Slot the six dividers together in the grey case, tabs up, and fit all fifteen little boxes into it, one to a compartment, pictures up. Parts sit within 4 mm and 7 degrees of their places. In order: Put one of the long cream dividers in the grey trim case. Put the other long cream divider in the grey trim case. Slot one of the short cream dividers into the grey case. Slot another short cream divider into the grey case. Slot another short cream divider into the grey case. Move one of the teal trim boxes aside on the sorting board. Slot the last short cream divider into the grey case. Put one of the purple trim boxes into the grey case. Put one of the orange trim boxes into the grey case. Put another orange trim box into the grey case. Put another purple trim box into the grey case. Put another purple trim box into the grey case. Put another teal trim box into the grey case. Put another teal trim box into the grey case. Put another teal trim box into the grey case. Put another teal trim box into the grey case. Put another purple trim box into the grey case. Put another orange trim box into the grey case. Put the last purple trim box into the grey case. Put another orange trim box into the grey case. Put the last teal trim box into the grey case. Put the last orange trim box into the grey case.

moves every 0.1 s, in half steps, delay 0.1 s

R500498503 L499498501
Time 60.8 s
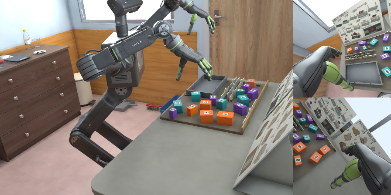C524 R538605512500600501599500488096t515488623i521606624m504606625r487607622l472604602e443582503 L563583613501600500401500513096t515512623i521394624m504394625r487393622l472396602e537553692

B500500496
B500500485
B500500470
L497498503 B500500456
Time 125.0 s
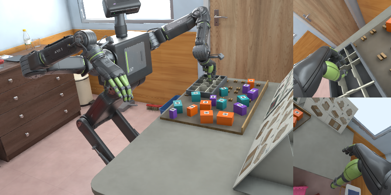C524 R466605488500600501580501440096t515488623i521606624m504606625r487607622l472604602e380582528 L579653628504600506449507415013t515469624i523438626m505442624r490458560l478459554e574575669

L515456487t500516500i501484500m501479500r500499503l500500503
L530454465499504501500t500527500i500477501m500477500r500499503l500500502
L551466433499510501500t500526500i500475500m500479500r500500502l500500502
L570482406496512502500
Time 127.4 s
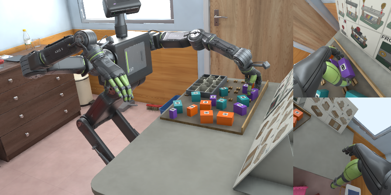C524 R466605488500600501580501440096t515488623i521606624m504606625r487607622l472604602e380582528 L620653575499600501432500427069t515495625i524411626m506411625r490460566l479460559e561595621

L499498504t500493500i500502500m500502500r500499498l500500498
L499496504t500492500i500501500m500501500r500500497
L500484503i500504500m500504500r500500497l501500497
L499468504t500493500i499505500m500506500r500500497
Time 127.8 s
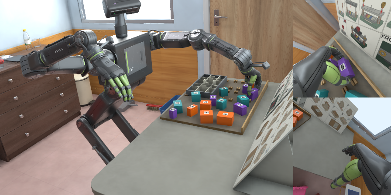C524 R466605489500600501580501440096t515488623i521606624m504606625r487607622l472604602e380582528 L620652575500600501432500427061t515490625i524414626m507414626r490460564l478460558e561595621

L496448507m500506499r500500497l501499498
L489434515t501492499r500500497l500500498
L473444532499496501500i500504500r500500497l500500498
L458462551499492501500m500504499l500500498
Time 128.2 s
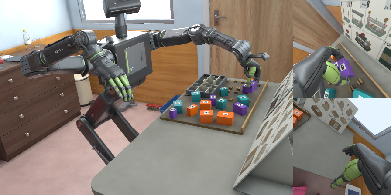C524 R466605488500600501580501440096t515488623i521606624m504606625r487607622l472604602e380582528 L618641577500600500432500427060t515491625i523415626m507416625r490460561l479460555e562589624

L445476566500490500500t500492500r500499497l500499498
L431486581500488500500
L423492590500486500500l500499498
L419496594499486501500e515464587
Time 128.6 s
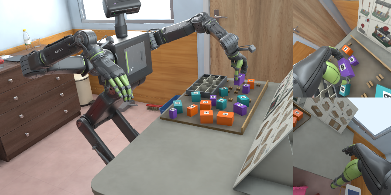C524 R466605489500600501580501440096t515488623i521606624m504606625r487607622l472604602e380582528 L605637592500600500438500422060t515491625i524416626m507416625r490459558l479459553e570578642

L420500593499486501500r499499499e502456578
L427502585501486501500e499466567
L438506571501488501500e501484552
L458510548501492501500r500499499
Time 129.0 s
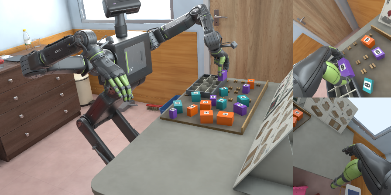C524 R466605489500600501580501440096t515488623i521606624m504606625r487607622l472604602e380583528 L588637610501600499446500416060t515491625i524416626m507415625r490458557l478459551e571570660

L477508528500494503500
L491504513
hold
hold
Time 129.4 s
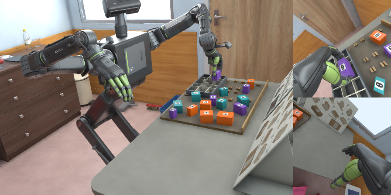C524 R466605489500600501580501440096t515488623i521606624m504606625r487607622l472604602e380583528 L584639615500600499448499414060t515491625i524416626m507415625r490458556l478459551e572570665

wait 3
L502500504
hold
hold
L500508503500500497500
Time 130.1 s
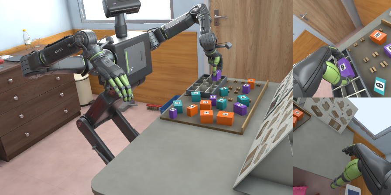C524 R466605489500600501580501440096t515488623i521606624m504606625r487607622l472604602e380583528 L584639615500600499448499414060t515491625i524416626m507415625r490458556l478459551e572570666

L500518506
L500528506499500499500
L500534503
L500538503
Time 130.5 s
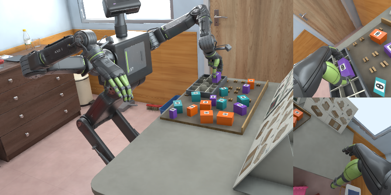C524 R466605488500600501580500440096t515488623i521606624m504606625r487607622l472604602e380583528 L584643616501600499449500414060t515491625i524416626m507415625r490458556l478459551e573572665

L500536503
L500528503
L500520503
hold
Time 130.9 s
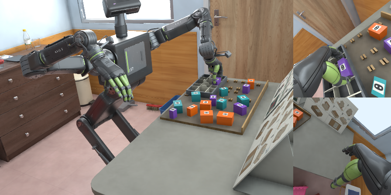C524 R466605488500600501580501440096t515488623i521606624m504606625r487607622l472604602e380583528 L584651616501600499449500414060t515491625i524416626m507416625r490458556l478459551e574576664

hold
hold
hold
Lt499493500i500503500m500503500r500499500
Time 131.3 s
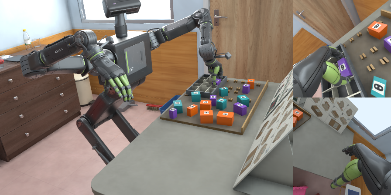C524 R466605489500600501580501440096t515488623i521606624m504606625r487607622l472604602e380583528 L584652616501600499449500414060t515491625i524416626m507416625r490458556l478459551e574576664

Lt500498500i500501500m500501500r500499500
Lt500501500i500499500m500499500r500501500
Lt500502500i500498500m500498500r500501500
Lt500501500m500499500
L499484501t500502500i500497500m500497500
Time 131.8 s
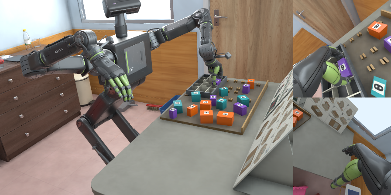C524 R466605489500600501580501440096t515488623i521606624m504606625r487607622l472604602e380583528 L584652616501600499449500414064t515493625i524414626m507414625r490458556l478459551e574576664

L497470500500502500500t500503500i500497500m500497500
L494460489500510500500m500497500r500500502l500501501e490474496
L486458471500520500500m500498500r500500504
L474470443500536500500i500499500r500501503l501502505
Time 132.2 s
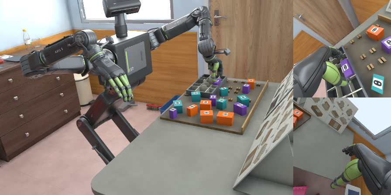C524 R466605489500600501580501440096t515488623i521606624m504606625r487607622l472604602e380583528 L583645614501600499444500417069t515495625i524411626m507411625r490458557l478459552e573573664

L463484419500552500500r500501506l501501504
L455492401500564500500
L451496390500570500500r500501504l500500502e477492430
L450498389500572500500r500500502l500500502e474494430
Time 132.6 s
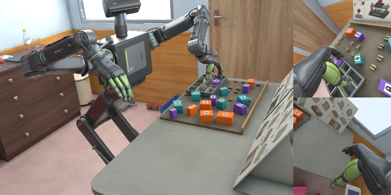C524 R466605488500600501580501440096t515488623i521606624m504606625r487607622l472604602e380582528 L575642595501600499416500446070t515496625i524411626m507410625r490460563l479461556e570570653

L450498389500574500500r500500502e476500437
L451500390500572500500l500500502e478504444
L453502394500570500500t500496500i500504500m500505500e479508449
L459504411499560501500e484512458
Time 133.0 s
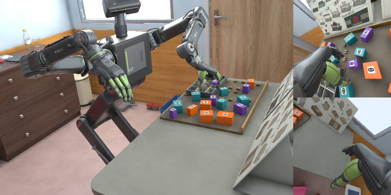C524 R466605489500600501580501440096t515488623i521606624m504606625r487607622l472604602e380582528 L564642570501600500400501498070t515496625i524411626m507410625r490460566l478461558e565570639

L469510431497546500500l501500501e489516468
L480516457497530500500t500497500e493516478
L488518478499516501500t500493500i500503500m500503500r500500498l501500498
L495510493499506501500t500499500i500501500m500501500r499500500l500501500
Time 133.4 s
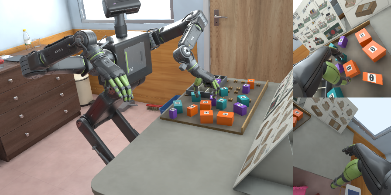C524 R466605488500600501580501440096t515488623i521606624m504606625r487607622l472604602e380582528 L558645556501600500404500529062t515491625i524414626m507415625r490460566l479461559e562573631

L500502500m500499500r500500501l500500501
hold
Lm500499500
L500500503
L500512503
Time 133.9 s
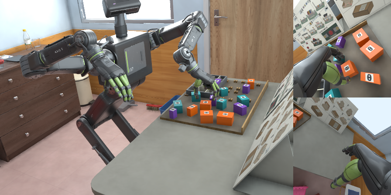C524 R466605489500600501580501440096t515488623i521606624m504606625r487607622l472604602e380582528 L558646555500600500405500530060t515490625i524416626m507415625r490460566l479461560e562574630

L500524503t500497500i500503500m500504500
L500528503t500496500i500501500m500502500r500500499l500500499
L500526503i500504500m500504500
L499514501t500489500i500512500m500511500
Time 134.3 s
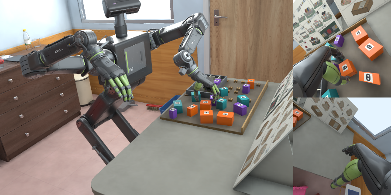C524 R466605489500600501580501440096t515488623i521606624m504606625r487607622l472604602e380582528 L558651555500600500405500530056t515489625i524417626m507417625r490460566l479461560e562577629

Lt500497500i500502500m500503500
Lt500498500i500503500m500503500l500500501
Lt500498499i500503499
Lt500493499i499506499m499505499r500500498l500500499
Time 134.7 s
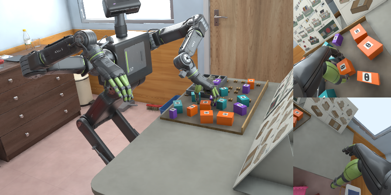C524 R466605489500600501580501440096t515488623i521606624m504606625r487607622l472604602e380582528 L558653555500600500405500530048t515485625i524422626m507422625r490460566l479461559e562578629

L500496503t501491499i499506499r500500497l501500497
L500482503m500505499
L500462506t501491499m500504499r500500497l501499497
L502444513r500500497e497466519
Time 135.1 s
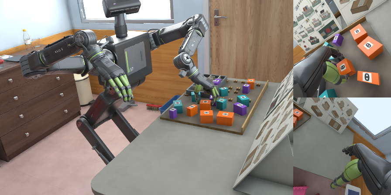C524 R466605488500600501580501440096t515488623i521606624m504606625r487607622l472604602e380582528 L558652555500600500405500530045t515484624i523424625m506424625r490460563l479461557e562577629

L508432527500502500500l501500498
L521442560500506500500r500500497l500500498
L532462595500508500500
L540480619500508500500t500491499r500499497l500500498e536482620
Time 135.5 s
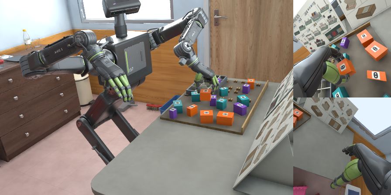C524 R466606488500600501580501440096t515488623i521606624m504606625r487607622l472604602e380582528 L560639561500600500405500532045t515484624i523424625m506424625r490460560l479460555e564570638

L541492627500510500500e530492633
L541496627500510500500l500499498e523506641
L541498627500510500500e512518650
Re499494504 L542498626500510500500r499499499e498530653
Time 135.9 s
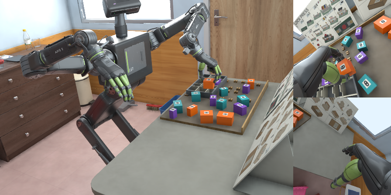C524 R466605489500600501580501440096t515488623i521606624m504606625r487607622l472604602e380583528 L569637588500600499408501539045t515484624i523424625m506424625r491459557l479460553e571569668

L542498628501510499500e485546658
L542498628501510499500r499499499l500499499e469562658
L542500626501508501500e453578652
L539502620501508501500e441590636
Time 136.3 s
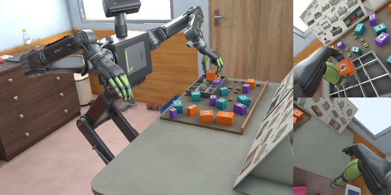C524 R466605489500600501580501440096t515488623i521606624m504606625r487607622l472604602e380582528 L577637615501600499411501546045t515484624i523424625m506424625r490458556l478459552e568578703

L534504608500508500500
L526508575500506500500
L516510545
L508506518
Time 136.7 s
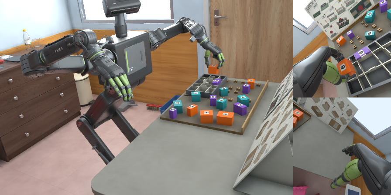C524 R466605489500600501580500440096t515488623i521606624m504606625r487607622l472604602e380582528 L584638638500600498414501551045t515484624i523424625m506424625r490458556l478458551e555597727

L502502504503500500500
hold
hold
hold
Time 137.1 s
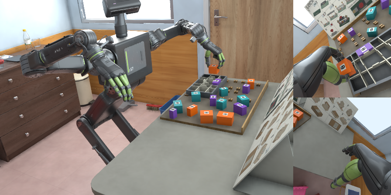C524 R466605489500600501580500440096t515488623i521606624m504606625r487607622l472604602e380582528 L585639640500600499414501552045t515484624i523424625m506424625r490458556l478458551e554600729

hold
L501500499
hold
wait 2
L501506499
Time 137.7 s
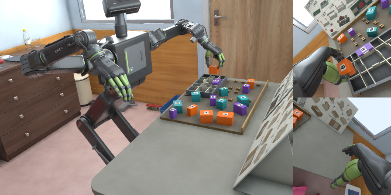C524 R466605489500600501580500440096t515488623i521606624m504606625r487607622l472604602e380582528 L585639640500600500414500552045t515484624i523424625m506424625r490458556l478458551e554599729

L503516497500502503500
L501526499
L503534500
L500540500
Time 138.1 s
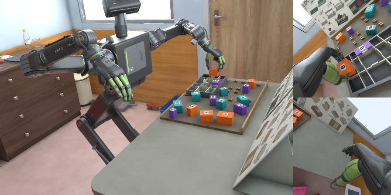C524 R466605489500600501580500440096t515488623i521606624m504606625r487607622l472604602e380582528 L585644639499600500415499552045t515484624i523424625m506424625r490458556l478458551e554600728

L500538500
L500528500
L500520500
hold
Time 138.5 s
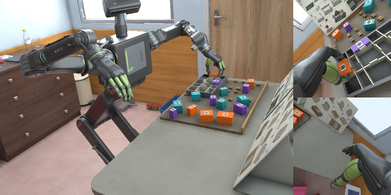C524 R466605489500600501580500440096t515488623i521606624m504606625r487607622l472604602e380582528 L586651639499600500415499552045t515484624i523424625m506424625r490458556l478458551e554601728

L501502501
hold
hold
L500498500t500493499i500504499m500503499r500499500
Lt500498500i500501500m500501500
